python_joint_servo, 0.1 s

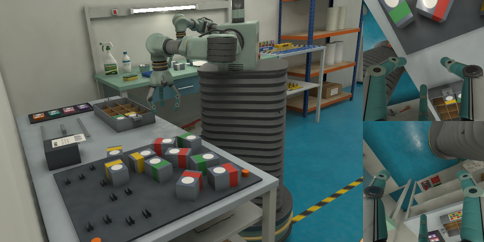R joints 100 48 -82 126 -117 121 133, 384 -202 200, 0 0 -100, 10 100 0, 142, tips 0 -82 147, 71 41 147, -71 41 147. L joints 71 102 -66 131 -120 110 52, 256 471 138, 1 0 -100, 52 85 1, 80, tips 0 48 147, 42 -24 147, -42 -24 147. Torso joints 315. Base. Camera -178 1504 478, 31 -89 -34, -95 -31 -8
right.servo_j([1.747, 0.840, -1.437, 2.200, -2.045, 2.111, 2.329])
right.gripper.move(0.142)
right.move_thumb(0.000, -0.082, 0.147)
right.move_index(0.071, 0.041, 0.147)
right.move_middle(-0.071, 0.041, 0.147)
left.servo_j([1.232, 1.789, -1.156, 2.288, -2.094, 1.926, 0.914])
left.gripper.move(0.080)
left.move_thumb(0.000, 0.048, 0.147)
left.move_index(0.042, -0.024, 0.147)
left.move_middle(-0.042, -0.024, 0.147)
torso.move(0.315)
base.move(0.000, 0.000, 0.000)

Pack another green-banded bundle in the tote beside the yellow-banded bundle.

right.servo_j([1.747, 0.840, -1.438, 2.199, -2.045, 2.111, 2.329])
left.servo_j([1.257, 2.019, -1.268, 2.292, -2.029, 1.802, 0.749])
left.gripper.move(0.081)
left.move_thumb(0.000, 0.049, 0.147)
